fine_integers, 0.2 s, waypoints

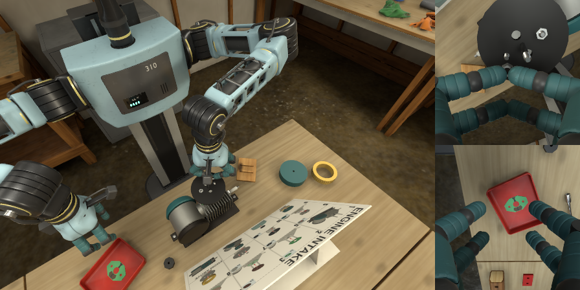R 411 -266 216, 0 0 -100, 100 0 0, 41, tips 18 -29 131, 19 29 131, -19 28 131, -19 -29 131. L 430 37 207, -1 0 -100, -59 -81 1, 0, tips 19 8 108, 19 -9 109, -19 -6 108, -19 6 108. Base. Camera 706 -87 723, -54 28 -79, 54 84 -7
41089,-26621,21625,-22205,-22193,-41,4140,1830,-2875,13118,1857,2886,13105,-1857,2844,13103,-1857,-2866,13080,42987,3702,20651,29866,-9732,-246,48,1861,810,10815,1857,-858,10859,-1857,-601,10756,-1857,648,10758,0,0,0

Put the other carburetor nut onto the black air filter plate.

41085,-26592,21636,-22209,-22197,-30,4181,1831,-2897,13121,1857,2873,13106,-1857,2863,13079,-1857,-2879,13059,43004,3692,19456,29817,-9730,-164,0,1862,591,10675,1857,-345,10512,-1857,-327,10596,-1857,379,10597,8,-1,0
